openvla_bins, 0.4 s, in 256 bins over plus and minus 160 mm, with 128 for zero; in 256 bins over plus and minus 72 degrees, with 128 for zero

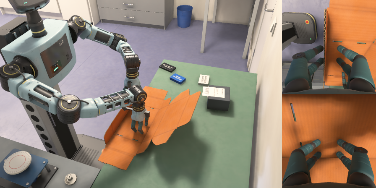R -1 167 1264, 7 75 66, 37 -63 68, 40, tips 19 -28 131, 19 28 131, -19 28 131, -19 -29 131. L -46 23 1371, 1 86 52, 94 17 -30, 33, tips 19 28 131, 19 -21 130, -19 -21 130, -19 28 131. Base. Camera 1770, -7 -75 -65

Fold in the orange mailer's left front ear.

128 127 128 128 128 128 97 128 128 128 128 128 128 128 128 128 128 130 129 141 102 180 109 119 133 90 128 128 128 128 125 128 128 123 129 128 128 128 128 128 128
